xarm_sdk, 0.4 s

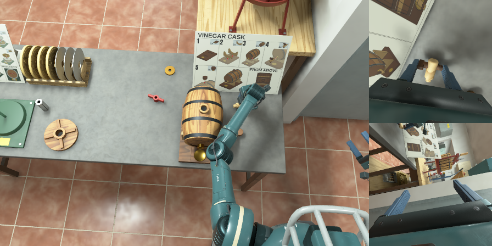R 577 -200 161, 71 71 -1, 0 1 100, 110. L 654 280 36, 19 13 -97, -81 -54 -23, 59. Base. Camera -15 355 1377, 34 11 -93, 31 -95 0
right.set_servo_cartesian([576.7, -199.8, 161.2, 90.5, 0.5, 135.1])
right.set_gripper_position(850)
left.set_servo_cartesian([653.6, 280.4, 36.3, -166.6, 0.2, -56.4])
left.set_gripper_position(453)
base.move(0.0, 0.0, 0.0)

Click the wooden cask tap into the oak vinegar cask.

right.set_servo_cartesian([576.6, -199.7, 161.2, 90.5, 0.5, 135.1])
left.set_servo_cartesian([653.8, 280.3, 119.9, -166.6, 0.2, -56.4])
left.set_gripper_position(376)
base.move(-0.1, 0.1, 0.0)
